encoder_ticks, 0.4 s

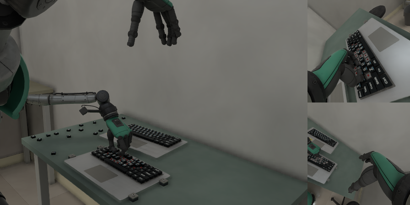R joints 10 123 29 115 113 -72 39, 418 -265 454, 0 0 -100, 100 0 0, 96, tips 15 -12 123, 21 106 124, 4 106 125, -13 107 122, -28 104 102. L joints 56 21 -56 70 81 -69 -57, 526 14 16, -1 -2 -100, -2 100 -2, 4, tips 18 -32 106, 18 -60 109, 7 -44 69, -10 -40 62, -22 -40 56. Torso joints 269. Base. Camera -89 -810 500, 67 69 -26, 72 -69 2
2165,3450,2381,3358,3334,1228,2490,96,15,-12,123,21,106,124,4,106,125,-13,107,122,-28,104,102,2684,2289,1409,2848,2974,1268,1401,4,18,-32,106,18,-60,109,7,-44,69,-10,-40,62,-22,-40,56,269,0,0,2048

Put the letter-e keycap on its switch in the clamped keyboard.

2165,3451,2381,3358,3334,1228,2490,96,15,-12,123,21,106,124,4,106,125,-13,107,122,-28,104,102,2699,2295,1408,2846,2976,1235,1414,21,16,-19,107,16,-73,108,7,-44,72,-10,-40,64,-22,-40,57,269,0,0,2048
